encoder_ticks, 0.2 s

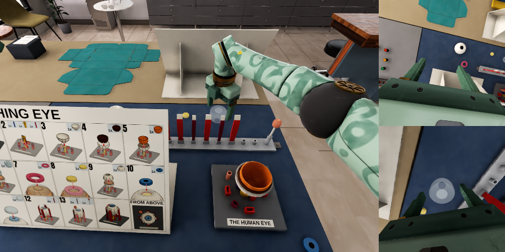R joints 93 2 -86 37 -131 103 -127, 657 -91 55, 2 -2 -100, -78 -63 0, 85. L joints 139 72 -99 97 130 -113 62, 523 437 339, 42 2 -91, 0 -100 -2, 77. Torso joints 254. Base. Camera 181 3 487, 67 2 -74, 3 -100 0
3108,2074,1067,2465,555,3220,607,85,3625,2866,916,3155,3532,763,2752,77,254,0,0,2048

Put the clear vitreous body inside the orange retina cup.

3109,2073,1066,2463,555,3220,606,85,3624,2866,916,3155,3532,763,2752,77,254,0,0,2048
